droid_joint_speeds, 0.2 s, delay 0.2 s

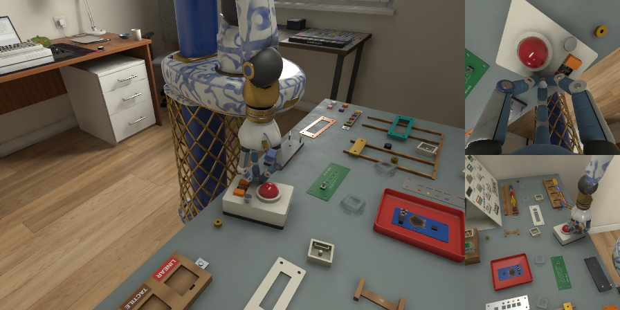R joints 46 38 13 132 -36 14 150, 329 -181 68, -1 0 -100, -87 -50 1, 12, tips 0 -14 146, 12 7 146, -12 7 146. Torso joints 585. Base. Camera 709 -555 480, -65 52 -56, 63 78 -2

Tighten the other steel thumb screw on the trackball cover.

[0.00, 0.00, 0.00, 0.00, 0.00, 0.00, 0.00, 0.87, 0.000, -0.012, -0.003, 0.005, 0.003, -0.002, -0.009, 0.006, -0.003, 0.000, 0.000, 0.000, 0.00]
